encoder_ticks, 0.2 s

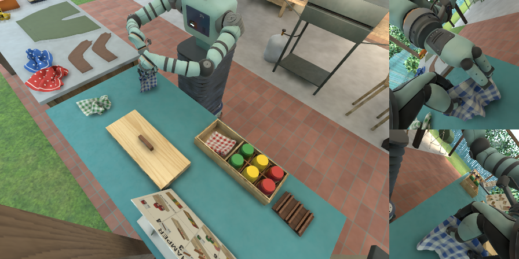R joints 63 40 -48 101 106 -82 -2, 467 -28 896, 0 0 -100, 3 100 0, 1, tips 13 36 102, 18 48 104, 3 49 104. L joints 74 27 -51 74 112 -82 -17, 538 -28 895, -1 0 -100, 2 100 0, 1, tips 13 -35 102, 17 -48 104, 4 -49 104. Torso joints 219. Base. Camera 1006 741 1646, -45 -33 -83, -68 73 7
2764,2498,1502,3196,3255,1113,2024,1,13,36,102,18,48,104,3,49,104,2887,2358,1465,2885,3327,1110,1856,1,13,-35,102,17,-48,104,4,-49,104,219,0,0,2048

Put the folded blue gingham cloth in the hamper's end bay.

2765,2496,1501,3193,3256,1112,2024,0,14,41,100,17,43,102,3,48,104,2887,2358,1466,2883,3327,1110,1854,0,13,-39,101,17,-44,103,4,-47,104,219,1,35,2048
